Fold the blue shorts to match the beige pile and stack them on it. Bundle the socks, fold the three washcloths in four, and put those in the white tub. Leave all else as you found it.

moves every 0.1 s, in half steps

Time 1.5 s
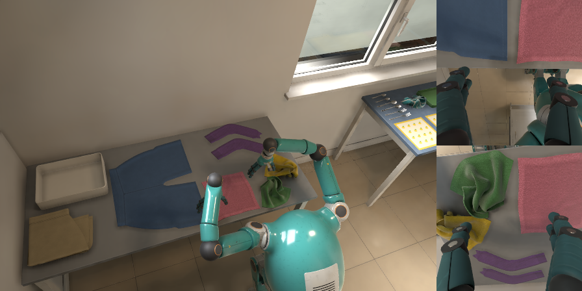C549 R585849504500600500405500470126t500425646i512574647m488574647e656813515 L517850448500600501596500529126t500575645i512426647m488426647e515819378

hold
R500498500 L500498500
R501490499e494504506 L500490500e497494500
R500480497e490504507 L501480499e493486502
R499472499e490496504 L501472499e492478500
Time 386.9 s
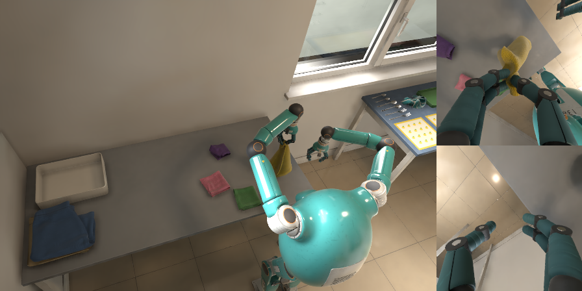C549 R671858541500600500405500531045t500468645i512531647m488530647e740792512 L612809528500600500588500453000t500510645i512494647m488494647e562768475

hold
hold
hold
hold
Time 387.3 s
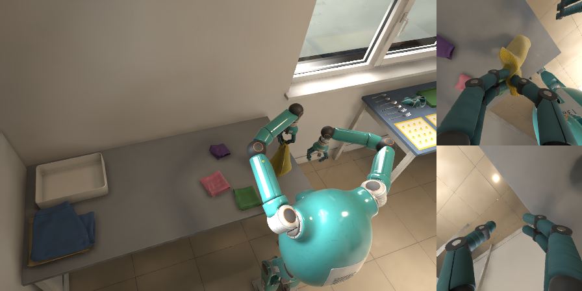C549 R671858541500600500405500531045t500468645i512531647m488530647e740792512 L612809528500600500588500453000t500510645i512494647m488494647e562768475

hold
hold
hold
hold
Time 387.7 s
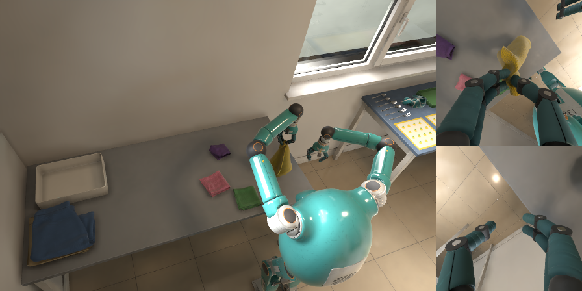C549 R671858541500600500405500531045t500468645i512531647m488530647e740792512 L612809528500600500588500453000t500510645i512494647m488494647e562768475

hold
hold
hold
hold
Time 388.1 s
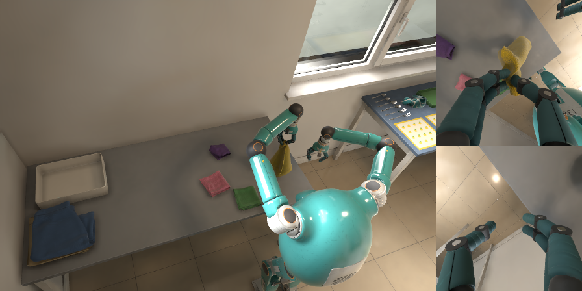C549 R671858541500600500405500531045t500468645i512531647m488530647e740792512 L612809528500600500588500453000t500510645i512494647m488494647e562768475

hold
E498493
E491470
E481438
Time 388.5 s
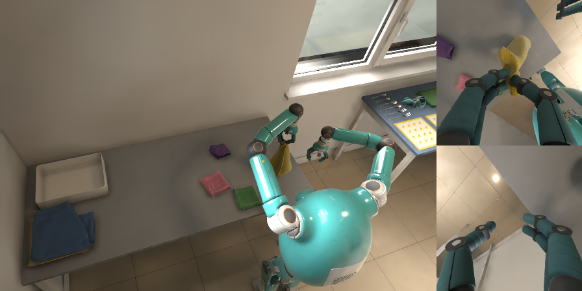C549 R671858541500600500405500531045t500468645i512531647m488530647e740792512 L612809528500600500588500453000t500510645i512494647m488494647e562768475

E471406
E466389
E466390
E473411
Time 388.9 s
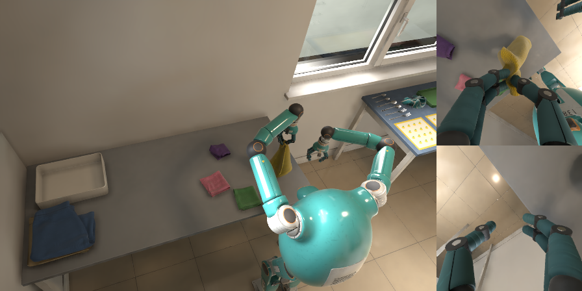C549 R671858541500600500405500531045t500468645i512531647m488530647e740792512 L612809528500600500588500453000t500510645i512494647m488494647e562768475

E483445
hold
hold
hold
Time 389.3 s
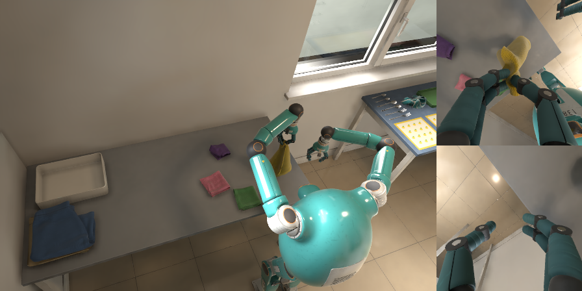C549 R671858541500600500405500531045t500468645i512531647m488530647e740792512 L612809528500600500588500453000t500510645i512494647m488494647e562768475

hold
hold
hold
hold
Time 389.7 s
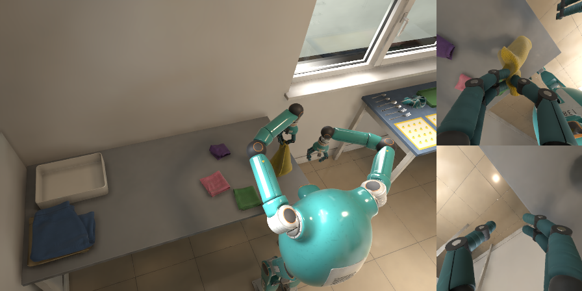C549 R671858541500600500405500531045t500468645i512531647m488530647e740792512 L612809528500600500588500453000t500510645i512494647m488494647e562768475

hold
hold
hold
R500500500500500502500t500499500i500501500m500501500 L500500500500498500500
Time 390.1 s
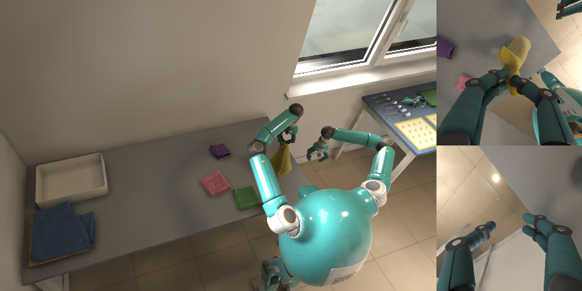C549 R671858541500600500405500531045t500468645i512531647m488530647e740792512 L612809528500600500588500453000t500510645i512494647m488494647e562768475

R496498499497504503500t500495500i500505500m500506500 L498500501500494500500
R492498500495506505500 L496498501500490500500
R488496499494510509500t500496500m500504500 L493498503500486500500
R486494499491512510500 L491498502500482500500
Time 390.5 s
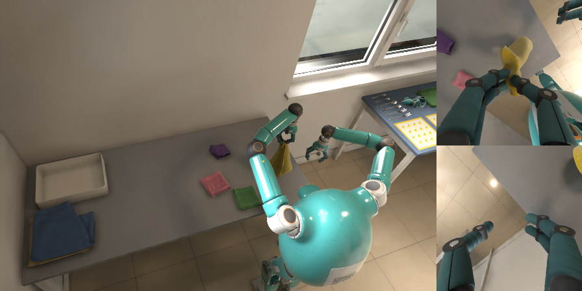C549 R669858541495600496407497536054t500464645i512535647m488535646e740792512 L611809528500600500592500461000t500510645i512494647m488494647e562768475

R484494498491514512500 L492496500500478500500
R480494497489514514500 L492496500502476500500i500524487
R480494497489516514500 L491496502502474500500
R480494497489516514500 L491498502500474500500
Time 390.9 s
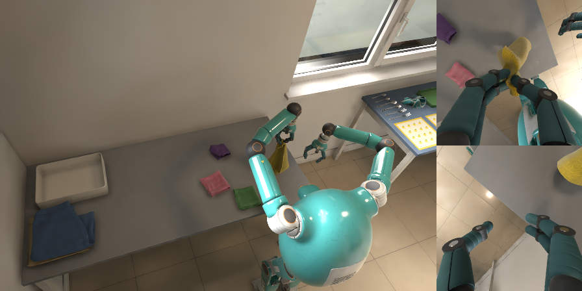C549 R665856540485598489412492547055t500463645i512535647m488536646e740793512 L609809529500600500598500478000t500510645i512494647m488494647e561767474

R482494498489516514500 L491498502500476500500
R482494498489516514500 L491498502500476500500
R480492497489516514500 L491496502500474500500
R480494497489516514500 L489496502500474500500
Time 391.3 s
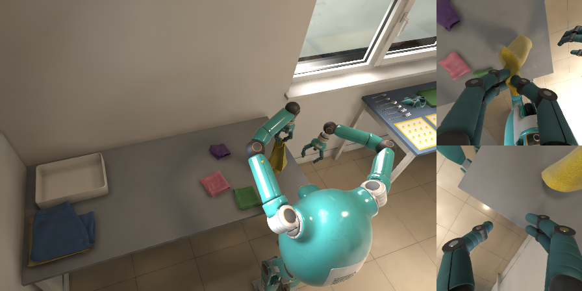C549 R660855539473595483419488558055t500463645i512535647m488536646e741795511 L608808529500600500600500497000t500510645i512494647m488494647e560767474

R480496497489516514500 L489496502500474500500
R480494497488516516500 L491498502500474500500
R482494498488514516500 L492498500500476500500
R482494498489516514500 L492498500502476500500
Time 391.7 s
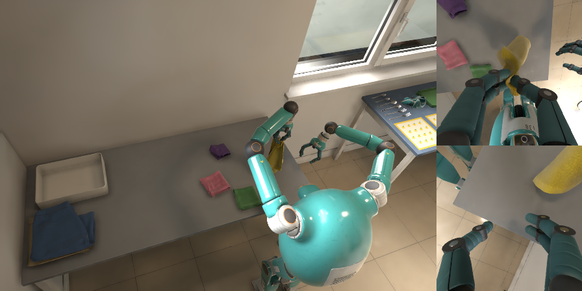C549 R656853538461589478428485568055t500463645i512535647m488536646e742797510 L605807529500600500599500516000t500510645i512494647m488494647e559766473

R480494497489516514500 L491496502502474500500
R481494495489516514500 L491496502500474500500
R480494497489516514500 L491498502500474500500
R482494498489516514500e505504497 L491498502500476500500
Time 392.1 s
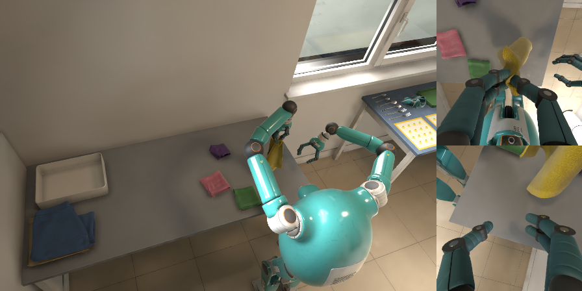C549 R651852538449583476438485577055t500463645i512535647m488536646e743799510 L604807530499600500594500535000t500510645i512494647m488494647e559765473

R482496496487514513500 L489496502500476498500
R481494495489514514500 L490496500500474500500
R478494497489516514500 L490498500500474500500
R481496495489516514500 L491498502500474500500
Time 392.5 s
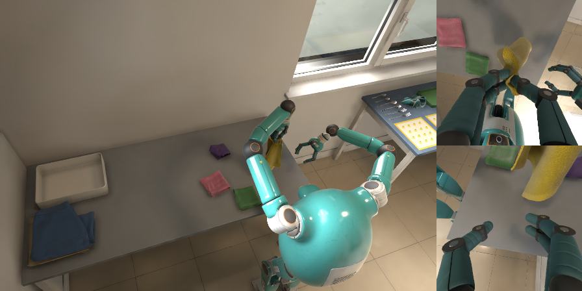C549 R647850537439575475449487585055t500463645i512535647m488536646e744801509 L601806530500600500586500552000t500510645i512494647m488494647e557765472

R481496495488516516500 L491498502500476500500
R480494497488516516500 L491496502502476500500
R482494498489516514500 L491496502502474500500
R481496495489516514500 L491496502500474500500
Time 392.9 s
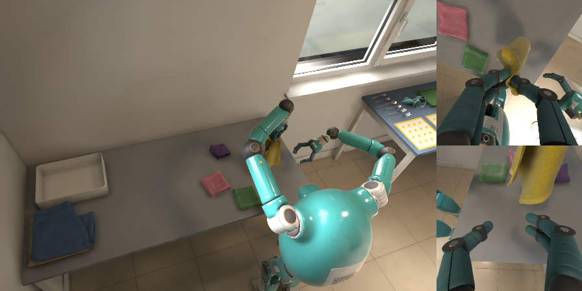C549 R643849536428566477461490591055t500463645i512535647m488536646e746804507 L600806530500600500574500567000t500510645i512494646m488494647e557764471

R481496495489516514500 L489496502500474500500
R481496495489516514500 L489496502500474500500
R481494495489516514500 L492496500500476500500
R481494495489514514500 L492498500500476500500
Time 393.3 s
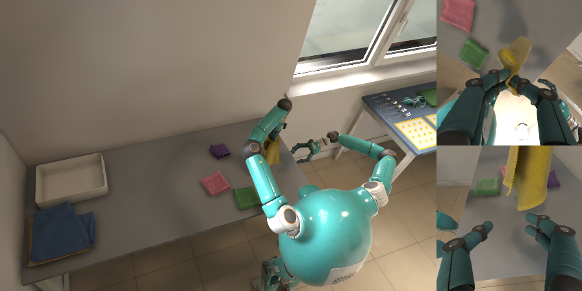C549 R638847535419556480473495596055t500463645i512535647m488536646e748807506 L597805530500600500561500580000t500510645i512494646m488494647e556763471

R481494495489514514500 L491498502500476500500
R484496496491514512500 L493498503500480500500
R488498497492510508500 L496498501500484500500
R490498498494508507500 L496498501500488500500
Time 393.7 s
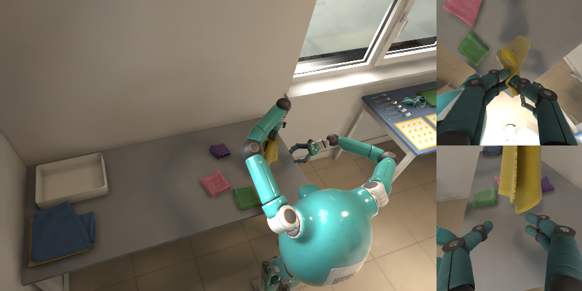C549 R635846535414548484481500598055t500463645i512535647m488536646e748810504 L596805531500600500549500587000t500510645i512494646m488494647e556763470

hold
L498500500500498500500
hold
hold
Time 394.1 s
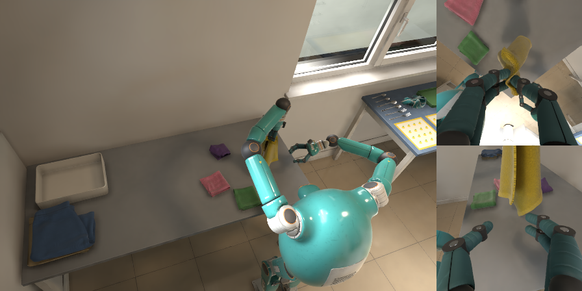C549 R634846535413547485483500598055t500463645i512535647m488536646e749811504 L596804531500600500547500588000t500510645i512494646m488494647e555763470

hold
hold
hold
hold
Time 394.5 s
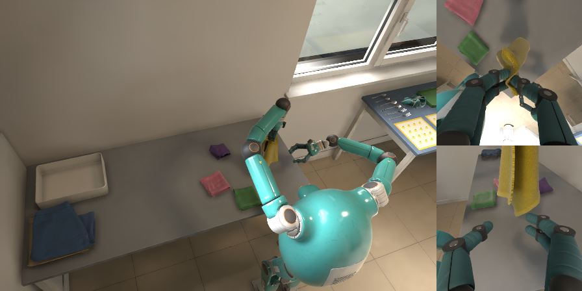C549 R634846535413547485483500598055t500463645i512535647m488536646e749811504 L596805531500600500547500588000t500510645i512494646m488494647e555763470

hold
hold
hold
hold
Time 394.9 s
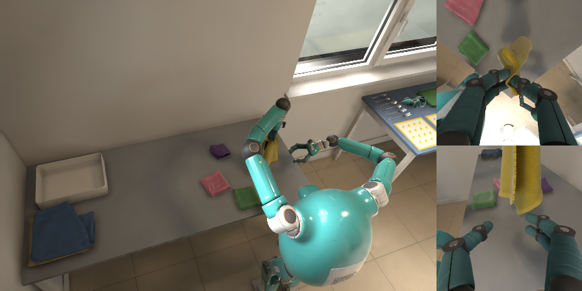C549 R634846535413547485483500598055t500463645i512535647m488536646e749811504 L596805531500600500547500588000t500510645i512494646m488494647e555763470

hold
hold
hold
hold
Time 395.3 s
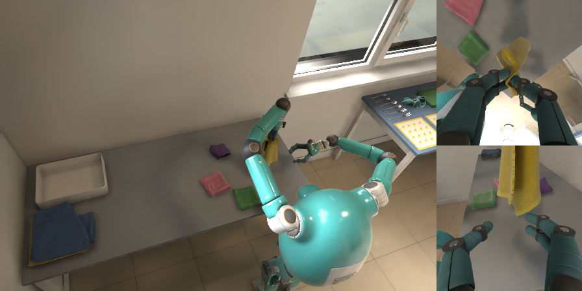C549 R634846535413547485483500598055t500463645i512535647m488536646e749811504 L596805531500600500547500588000t500510645i512494646m488494647e555763470

hold
hold
hold
hold
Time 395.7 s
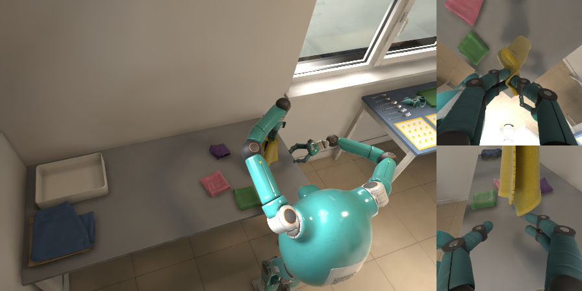C549 R634846535413547485483500598055t500463645i512535647m488536646e749811504 L596805531500600500547500588000t500510645i512494646m488494647e555763470

hold
hold
hold
hold
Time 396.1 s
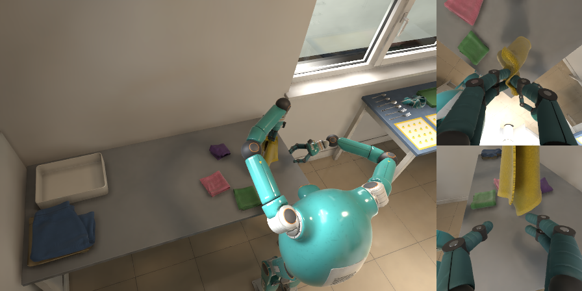C549 R634846535413547485483500598055t500463645i512535647m488536646e749811504 L596805531500600500547500588000t500510645i512494646m488494647e555763470

hold
hold
hold
hold
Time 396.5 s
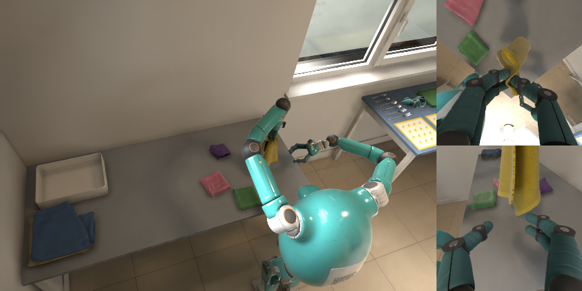C549 R634846535413547485483500598055t500463645i512535647m488536646e749811504 L596805531500600500547500588000t500510645i512494646m488494647e555763470

hold
hold
hold
hold
hold
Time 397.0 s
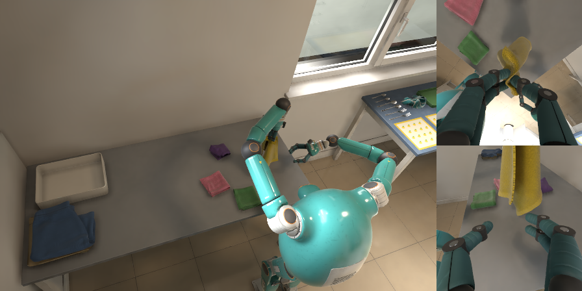C549 R634846535413547485483500598055t500463645i512535647m488536646e749811504 L596805531500600500547500588000t500510645i512494646m488494647e555763470

hold
hold
hold
hold
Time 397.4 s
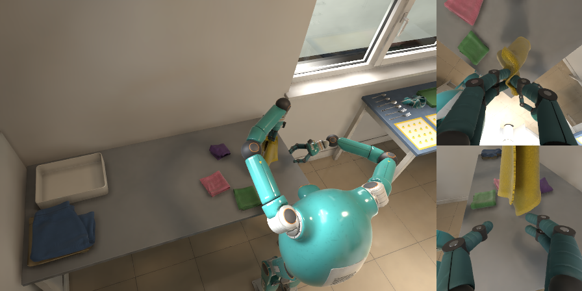C549 R634846535413547485483500598055t500463645i512535647m488536646e749811504 L596805531500600500547500588000t500510645i512494646m488494647e555763470

hold
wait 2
R492498500500498502500t500505500i500495500m500495500
R484498500499498506500
R475500500498498508500t500505500i500494500m500495500
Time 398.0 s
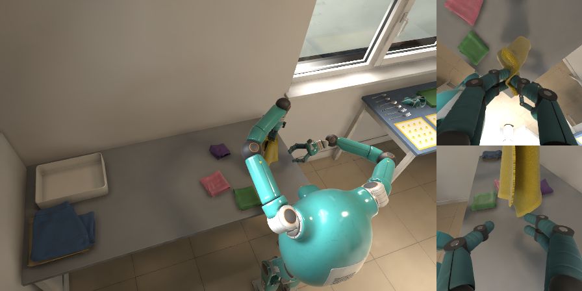C549 R633846535412545484482500598049t500467645i512532647m488533647e747812505 L596804531500600500547500588000t500510645i512494646m488494647e555763470

R471502499498496510500t500501500i500499499m500499500e479516509
R466500498498496510500t500508498i500493498m500494499e475520510
R462500497497496512500t500503500i500498500m500497500e473528510
R462500495497494514500t500507499i500494499m500494499e470534507
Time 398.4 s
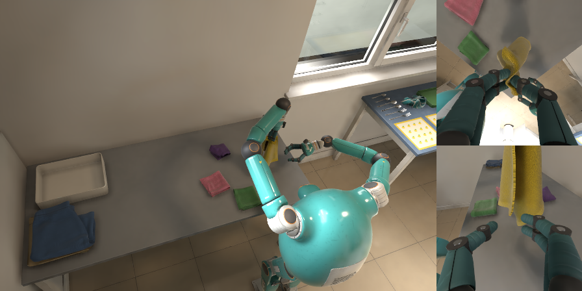C549 R625846534410538480479501598038t500472645i512527646m488528646e742817507 L596805531500600500547500588000t500510645i512494646m488494647e556763470

R462500495497494512500t500499501i500501501m500500501
R462500495500496510500
R461506493t500497501
R463506493500500502500
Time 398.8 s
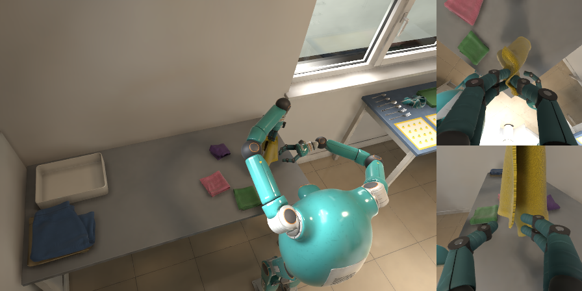C549 R617846533408531477476500597039t500472645i512527647m488528647e736823508 L596805531500600500547500588000t500510645i512494646m488494647e556763470

R465508494
R466512494
R471512493
R477510494
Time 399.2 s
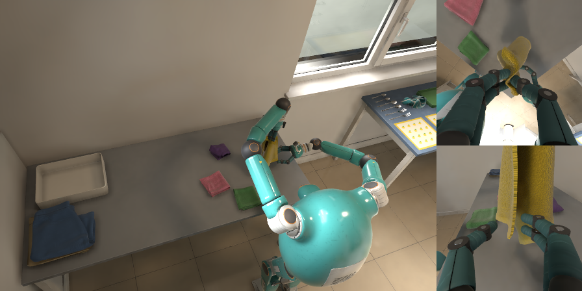C549 R610848532408531477476500597039t500471646i512528647m488528647e730825510 L596805531500600500547500588000t500510645i512494646m488494647e556763470

R484508496
R492504498
hold
hold
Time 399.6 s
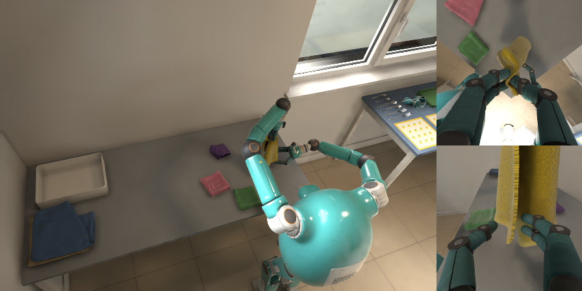C549 R608849531408531477476500597039t500471646i512528647m488528647e728826510 L596805531500600500547500588000t500510645i512494646m488494647e556763470

hold
Rt500505500i500495500m500495500
Rm500494500
Rt500505500i500494500m500494500
Rt500505500i500494500m500494500
